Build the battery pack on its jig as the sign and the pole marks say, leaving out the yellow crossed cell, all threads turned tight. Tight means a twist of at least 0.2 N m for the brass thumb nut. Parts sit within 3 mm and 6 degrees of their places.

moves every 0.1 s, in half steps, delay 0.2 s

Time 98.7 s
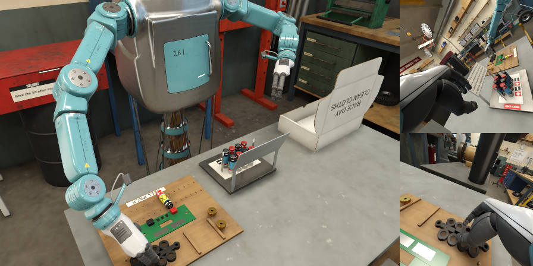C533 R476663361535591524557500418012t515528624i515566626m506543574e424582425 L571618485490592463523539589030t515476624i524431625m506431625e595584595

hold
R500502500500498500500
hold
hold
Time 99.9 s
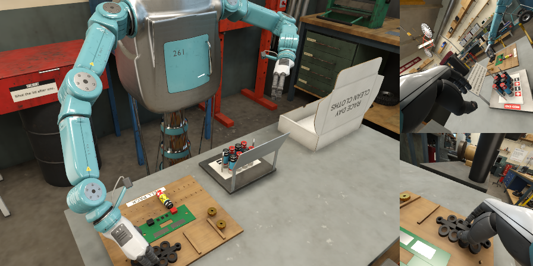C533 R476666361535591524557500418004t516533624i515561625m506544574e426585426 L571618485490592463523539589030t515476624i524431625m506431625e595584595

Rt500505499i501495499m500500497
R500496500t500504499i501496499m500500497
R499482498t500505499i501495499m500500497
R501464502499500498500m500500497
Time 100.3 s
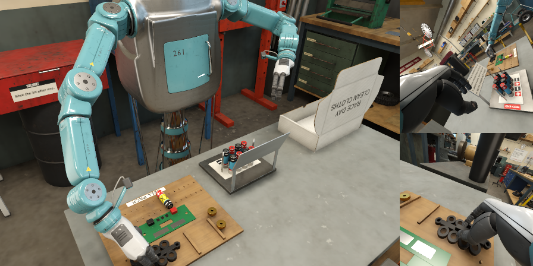C533 R476666361535591524557500418001t516534624i516558625m506544570e426585426 L571618485490592463523539589030t515476624i524431625m506431625e595584595

R507454525502502483500m500500497
R516450552502504470500
R530452579503502466500t501507498i501493498m500501498
R543454602502500468500t501508498i501492497m500501498
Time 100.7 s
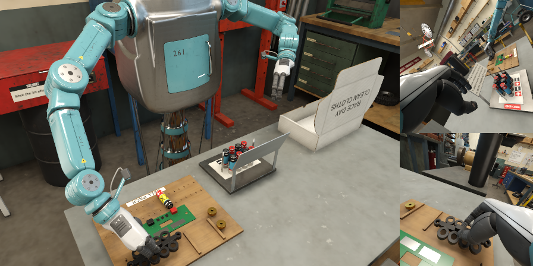C533 R477658365542587524555496417001t516534624i516557625m506544567e419579425 L571618485490592463523539589030t515476624i524431625m506431625e595584595

R550458615501498475500t501507498i501494498m500501498
R553460618500496479500t501508498i501492498m500500498
R558466619502496485500t501510497i501491497
R558468619503496489500t501511497i501489496
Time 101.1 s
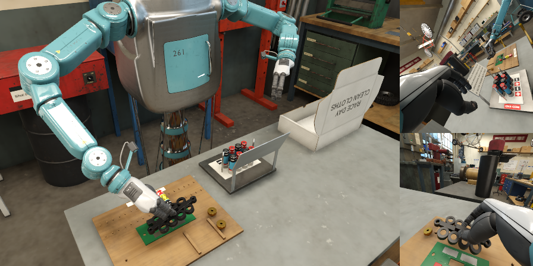C533 R487648386559577524553485417002t516535624i517557625m506545564e400577431 L571618485490592463523539589030t515476624i524431625m506431625e595584595

R560470618t502512496i502488495
R562472618503498495500t502514496i502487495
R565474615505498496500
R564476613506500500500e528528494
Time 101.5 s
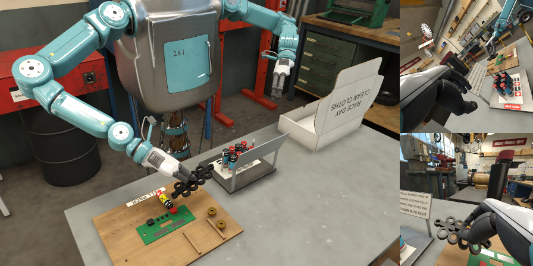C533 R500642411563573526553482417001t516535624i516557625m507545563e393581436 L571618485490592463523539589030t515476624i524431625m506431625e595584595

R568476612505498505500
R572478611505496509500
R578484609502494516500
R583488599499494525500e625538478
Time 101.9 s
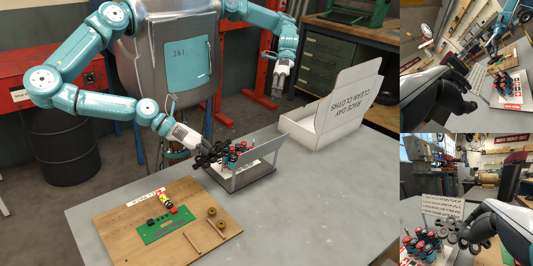C533 R514636435562573529554486417001t516535624i516557625m507545563e399587435 L571618485490592463523539589030t515476624i524431625m506431625e595584595

R589498573493496535500e652524479
R586510543488500541500e658508487
R559520517490502532500
R529522498493504519500
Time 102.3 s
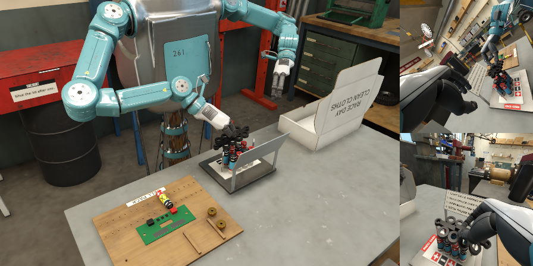C533 R532635453545584529559496419001t516535624i516557625m507545563e423595431 L571618485491592463523538589030t515476624i524431625m506431625e595584595

R508514492
Rt501509497i501491497m500500499
Rt501505498i501495498
Rm500500501
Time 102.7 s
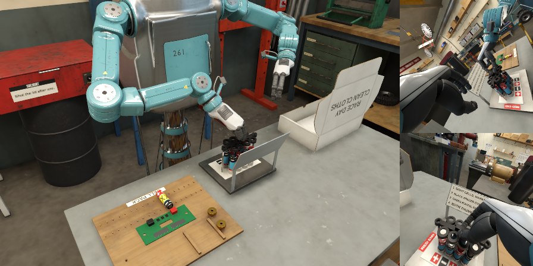C533 R537639453535591524557500418001t516535624i516557625m507545563e439596431 L571618485490592463523539589030t515476624i524431625m506431625e595584595

R500502500
R496506501499504496500
R495508504496506495500
R497508503
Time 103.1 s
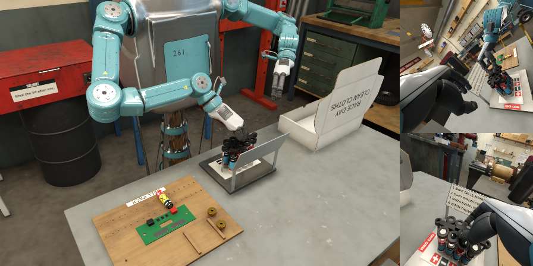C533 R537639453535590524557499418001t516535624i516557625m507545564e439596431 L571618485490592463523539589030t515476624i524431625m506431625e595584595

R500506500499502498500
R500510500
R500512500
R500510500
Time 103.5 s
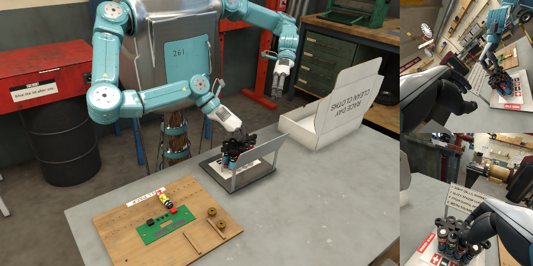C533 R537641453538590522555497416001t516535624i516557625m507545564e438598432 L571618485490592463523539589030t515476624i524431625m506431625e595584595

hold
hold
hold
R500510500
R500520500
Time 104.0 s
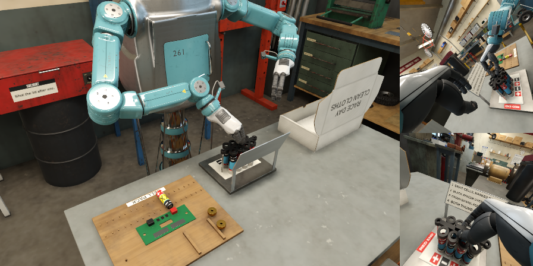C533 R537643453538590522555497416001t516535624i516557625m507545564e438599433 L571618485490592463523539589030t515476624i524431625m506431625e595584595

R498526501
R500524500
R500516500
hold
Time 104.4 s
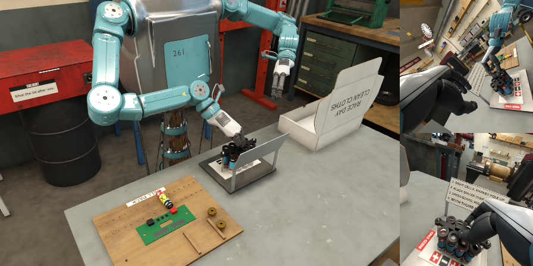C533 R537646453538590522555497416001t516535624i516557625m507545564e438600434 L571618485490592463523539589030t515476624i524431625m506431625e595584595

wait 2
Rt500503499i500497499
Rt499500500i500499500
Rt500499500i500501500
R500498500t500498500i500502500
R500482500t500497500i500502500e504488493
R499466496499498498500t500497500i500503500e498480486
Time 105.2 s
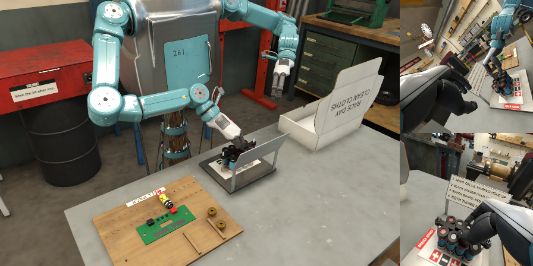C533 R537648453538590522555497416003t516534624i516558625m507545564e437601434 L571618485490592463523539589030t515476624i524431625m506431625e595584595

R483460484494490487500t500492500i500509500m500500502e460478484
R463466464487480475500t499487500i499514500m500497504e415474484
R435478439476470471500t499483500i499518500m500498505e378462488
R414492420465462477500t499481500i499518500m500500506e364450496
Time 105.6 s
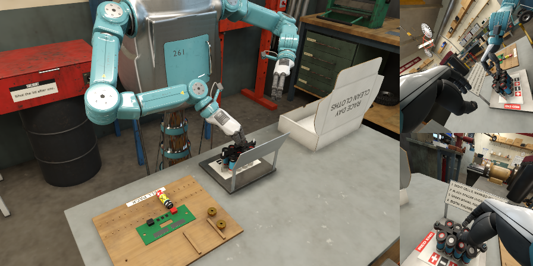C533 R536642452541589521557494418009t516529624i516563625m507545564e434598432 L571618485490592463523539589030t515476624i524431625m506431625e595584595

R405504412459458486500t500481500i500518500m500501506e375442505
R405512412457456495500t500482500i500517500e399438509
R410516413457452503500t500483500i500516499
R412520414458450507500t500486499i500513498
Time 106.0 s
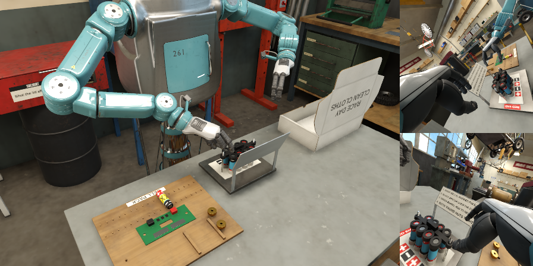C533 R519640436550586513572466440042t515507624i515586626m507543572e408588431 L571618485490592463523539589030t515476624i524431625m506431625e595584595

R416522415464448512500
R420524420467446517500
R427524423473446522500
R433530429476446527500e530480481
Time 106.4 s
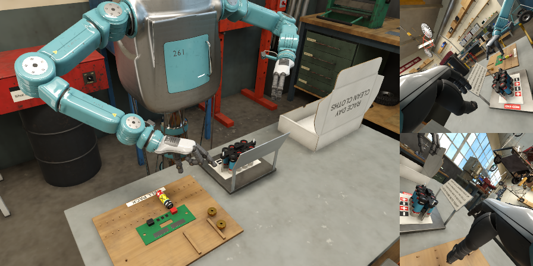C533 R500644418543590503589458482070t515489623i515604624m507544574e397576432 L571618485490592463523539589030t515476624i524431625m506431625e595584595

R441532437482444532500e549492476
R450536447487446535500
R466532460493450535500
R478532473497456534500
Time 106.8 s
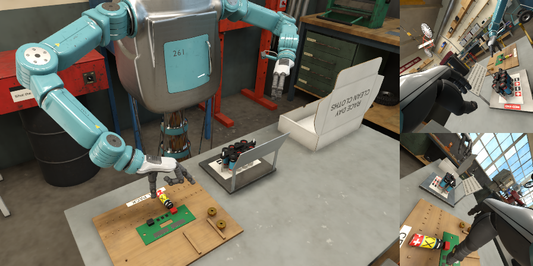C533 R484651402525597500594476526071t515488623i515605624m507544574e403570428 L571618485490592463523539589030t515476624i524431625m506431625e595584595

R492530486499470525500
R499526496498484515500
R501518502
R502506501501498502500
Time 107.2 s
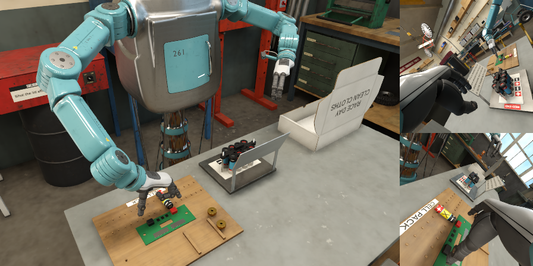C533 R477657395503600501584497554071t515488623i515605624m507544574e418572423 L571618485490592463523539589030t515476624i524431625m506431625e595584595

hold
hold
hold
hold
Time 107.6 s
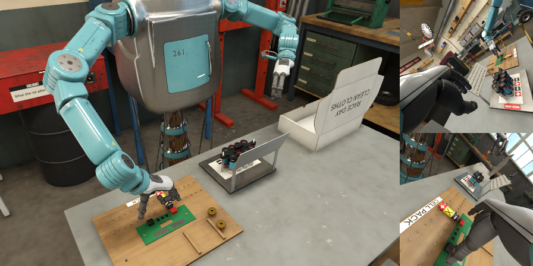C533 R477659395500600500582500557071t515488623i515605624m507544574e421573423 L571618485490592463523539589030t515476624i524431625m506431625e595584595

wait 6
R500502500
R502512499
R506524498
R506528498
R502528499
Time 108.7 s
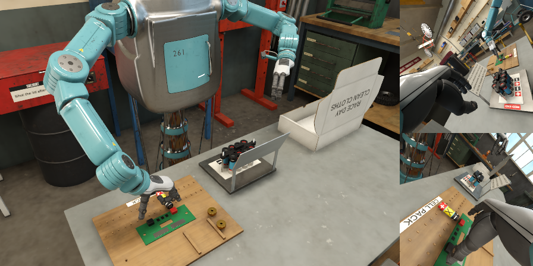C533 R477660395500600500582500557071t515488623i515605624m507544574e421574423 L571618485490592463523539589030t515476624i524431625m506431625e595584595

R500526500
R500522500
R500514500
R500504500501500502500
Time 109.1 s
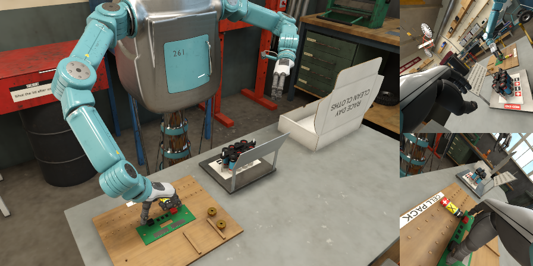C533 R478666395500600501582500557071t515488623i515605624m507544574e425578424 L571618485490592463523539589030t515476624i524431625m506431625e595584595

hold
hold
hold
hold
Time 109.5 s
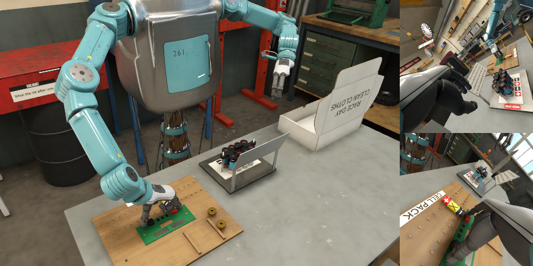C533 R478668395499600501582500557071t515488623i515605624m507544574e426579424 L571618485490592463523539589030t515476624i524431625m506431625e595584595

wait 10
Rt500505501i500496501
Rt500509502i500490502
Rt500509501i500490501
Rt500503501i500498501
Rt500510502i500491502m500500499
Rt501518503i501482503m500500497
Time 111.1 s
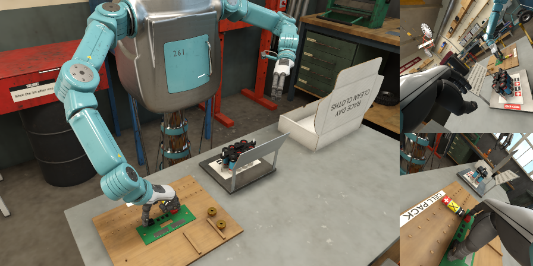C533 R478668395499600501582500557063t515493624i515599625m507544574e426579424 L571618485490592463523539589030t515476624i524431625m506431625e595584595

Rt501524502i501475502
Rm500500497
Rm500500497
R500498500m500500497
R500482500i501477502m500500497
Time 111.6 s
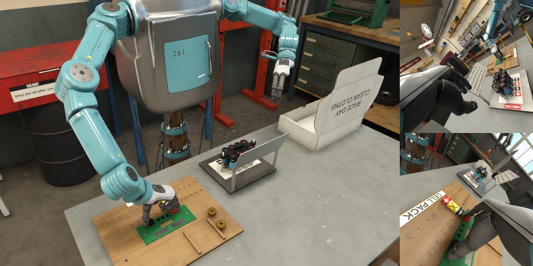C533 R478668395499600501582500557061t515494624i515598625m507544571e426579424 L571618485490592463523539589030t515476624i524431625m506431625e595584595

R503462503
R516446520m500500497
R531438543
R550434569499500498500m500500497
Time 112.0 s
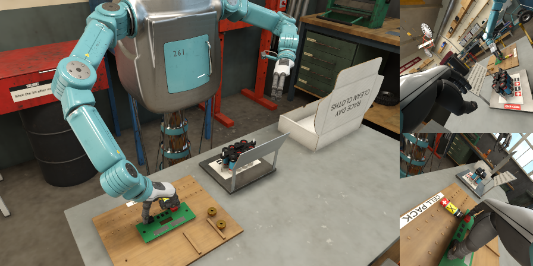C533 R478664395499600501582500557061t516494624i515598626m507544567e424576423 L571618485490592463523539589030t515476624i524431625m506431625e595584595

R564436588
R571442599
R574448602t500523502m500501499e523452494
R576454603500498500500e540452493
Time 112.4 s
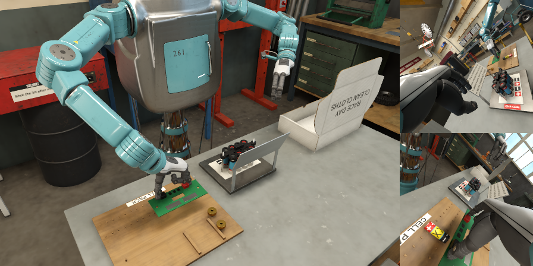C533 R488651409500600500583500557061t516494624i515598626m507544564e418566422 L571618485490592463523539589030t515476624i524431625m506431625e595584595

R578458603e559454494
R580464602499500498500e570454497
R581466600e590446504
R584474601e603452513
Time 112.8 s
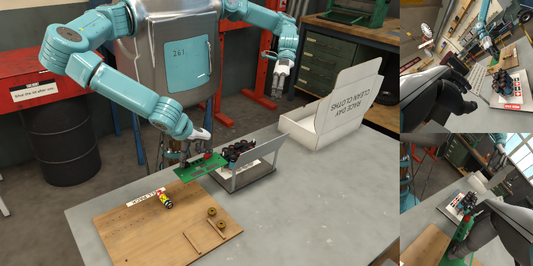C533 R504641430499600499582501557062t515494624i515598626m507545563e426555421 L571618485490592463523538589030t515476624i524431625m506431625e595584595

R589480596e615454524
R587502582e614476531
R579520559e600504531
R552534531499500498500e563522518
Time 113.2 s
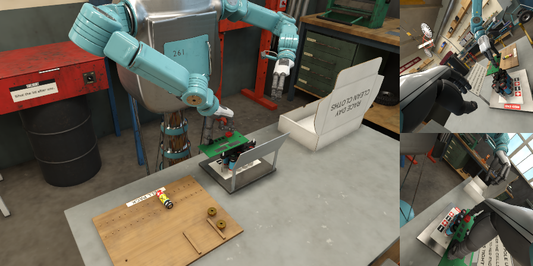C533 R523635451500600499582501557062t515494624i515598626m507545563e448545424 L571618485490592463523538590030t515476624i524431625m506431625e595584595

R524536506
R507522496
hold
hold
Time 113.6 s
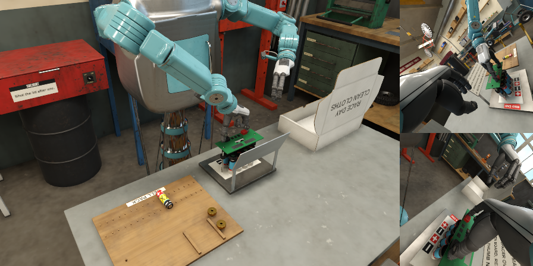C533 R535641459500600499582501557062t515494624i515598626m507545563e463547428 L571618485490592463523539589030t515476624i524431625m506431625e595584595

hold
R496502499498500499500
R494504500495502497500
R496504501
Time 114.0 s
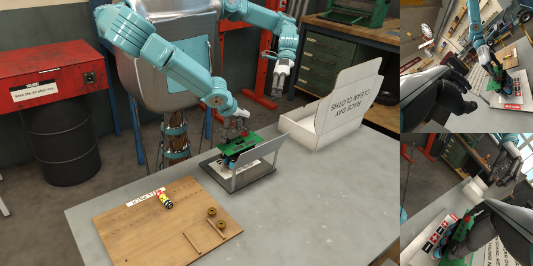C533 R535642459501600499582500557062t515494624i515598626m507545563e463548428 L571618485490592463523539589030t515476624i524431625m506431625e595584595

R498506501
R498510501
R500512500
R500508500
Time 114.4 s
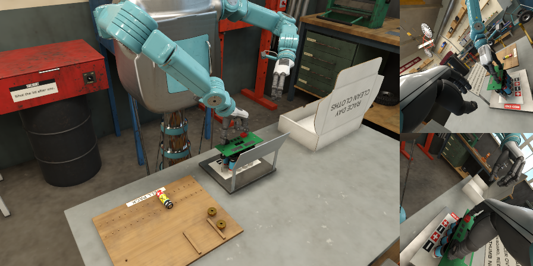C533 R534643459502600496583500556062t515494624i515598626m507545563e465546429 L571618485490592463523539589030t515476624i524431625m506431625e595584595

hold
hold
R500510500
R500520500
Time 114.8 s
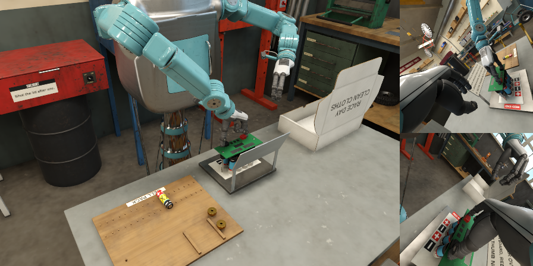C533 R534645459502600496583500556062t515494624i515598626m507545563e465547429 L571618485490592463523539589030t515476624i524431625m506431625e595584595

R500516500
hold
hold
hold
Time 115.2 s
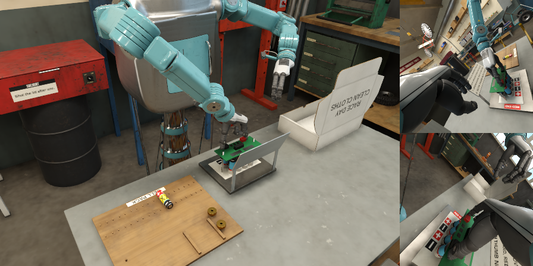C533 R534647458502600496583500556062t515494624i515598626m507545563e466549429 L571618485490592463523539589030t515476624i524431625m506431625e595584595

hold
Rt500512502i500489502
Rt501500500i500499500
Rt500499500i500501500
R500498500t500499500i500501500
R500484500t500499500i500501500
R500466500t500498500i500501500
R500458500t500496499i500505499m500499504
R502462499m500498507
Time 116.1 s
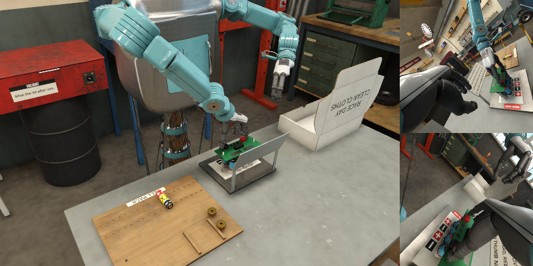C533 R534646458502600496583500556066t515492624i515601625m507545563e465548429 L571618485490592463523539589030t515476624i524431625m506431625e595584595

R500478500m500498507
R500492500m500500506
Rm500501505
hold
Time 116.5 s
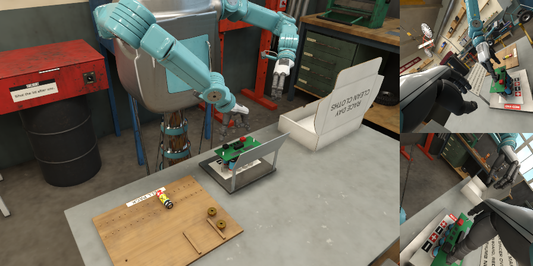C533 R534639459502600496583500556070t515488623i515604624m507543569e464543429 L571618485490592463523539589030t515476624i524431625m506431625e595584595

hold
Ri501502500m499500505
Ri504502500m499502521
Ri507501500m498522542
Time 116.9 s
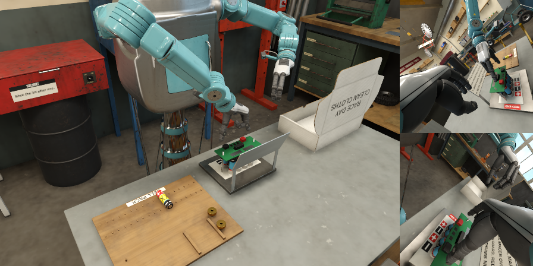C533 R534639459502600496583500556071t515488623i515604624m507544574e464543429 L571618485490592463523539589030t515476624i524431625m506431625e595584595

Ri507501500m500555543
Rm501553527
Rm502535508
Rm501517500
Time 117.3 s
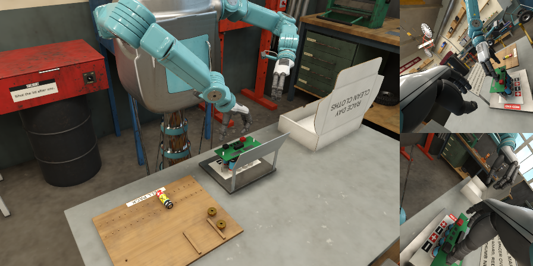C533 R534639459502600496583500556090t515488623i523606624m505580624e464543429 L571618485490592463523539589030t515476624i524431625m506431625e595584595

hold
R499500496t500502501i500493501m500498499
R491494482500504500500t500508501i500488501m500489499
R482484465500510500500t500512501i500485501m500489500
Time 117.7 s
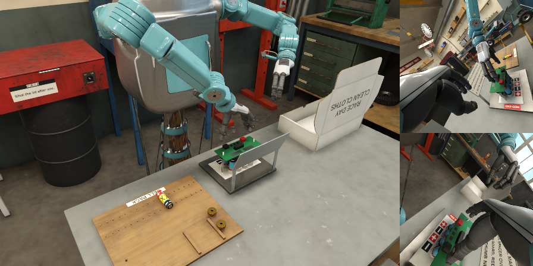C533 R534639458502600496583500556096t515488623i524606624m506605626e464543429 L571618485490592463523539589030t515476624i524431625m506431625e595584595

R468466444501516502500t500513501i500487500m500488500
R456450429502522501500i500488500m500488500
R445444413502528499500i500488500m500488500e406472482
R440452404502532499500t500503498i500488500m500488500
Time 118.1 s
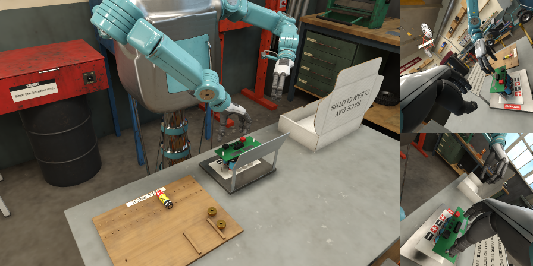C533 R529634449501600496587501549072t515502627i524587625m506590625e457540427 L571618485490592463523539589030t515476624i524431625m506431625e595584595

R441478398502534501500t500508499i500490500m500488500
R446504395502534501500t500510500i500495500m500495500
R457536396502532501500t500512500i500497500m500495500
R469564401502530501500t500511500
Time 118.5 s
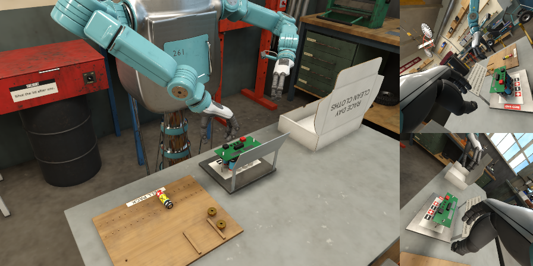C533 R516626429501600498596500527050t515509624i524573625m506575625e437536424 L571618485490592463523539589030t515476624i524431625m506431625e595584595

R484586411501524502500t500502500i500497500
R497596422500520500500t500507499i500495499m500494499
R509600435500514500500t500504500i500501500m501500500
R517594448500510500500t500506499i500499499m500498499
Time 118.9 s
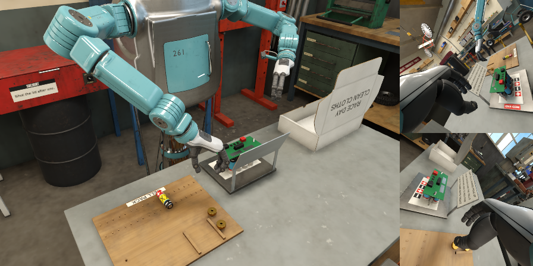C533 R510640409500600500600500507037t515518625i524570625m506571625e431547421 L571618485490592463523539589030t515476624i524431625m506431625e595584595

R516574467498506501500t500501500i500502500m500502500
R512550482498504499500
R509524493i500502501m500502501
R504508499
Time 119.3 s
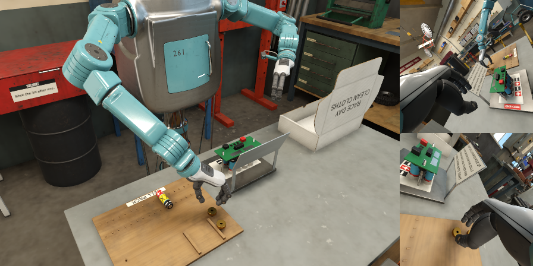C533 R512658399499600501600501500031t516524624i524570625m506570625e437566421 L571618485490592463523538589030t515476624i524431625m506431625e595584595

hold
hold
R502516501
R502530501
R502534501t500499500
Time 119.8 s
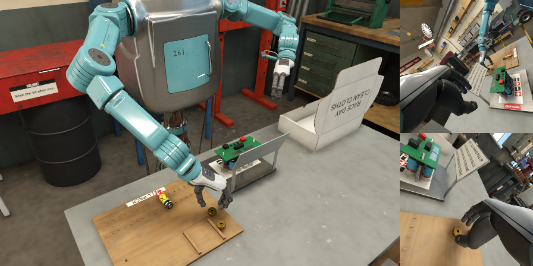C533 R513660399500600500600500500033t515523624i524571626m506571625e438569422 L571618485490592463523539589030t515476624i524431625m506431625e595584595

R502528501
R500516500
R500506500
hold
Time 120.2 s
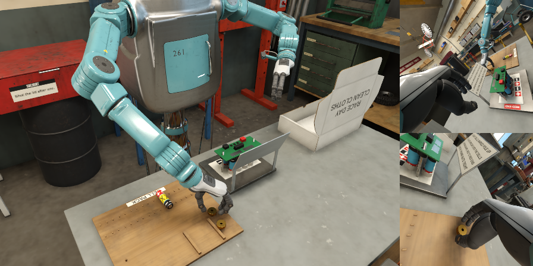C533 R514666399500600500600500500034t515523624i524571626m506571625e440574423 L571618485490592463523539589030t515476624i524431625m506431625e595584595

hold
Rt500502500i500497500m500497500
Rt500504500i500494500m500495500
Ri500494500m500495500
Rt500504501i500494500m500495500
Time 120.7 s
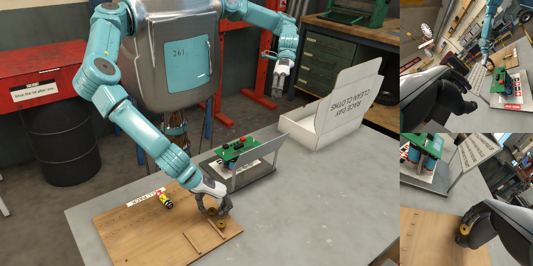C533 R514667399500600500600500500033t515523624i524571626m506571625e440575423 L571618485490592463523539589030t515476624i524431625m506431625e595584595

Ri500494500m500495500
Rt500504500i500494500m500495500
Rt500501500i500494500m500499500
R500496500t500508498i500497499m500497499
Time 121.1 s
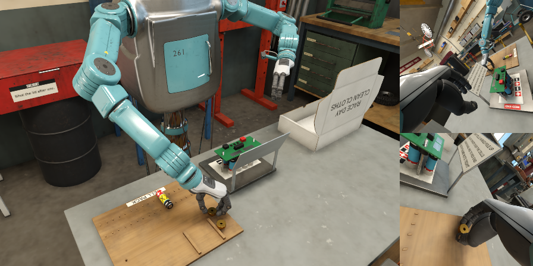C533 R514667399500600500600500500022t516527625i524563626m506564626e440575423 L571618485490592463523539589030t515476624i524431625m506431625e595584595

R500480500t501516496i499495498m500494497
R500460500499500498500
R499430504503504482500i499495498
R501406512507508465500t501513496i499494498m500493497
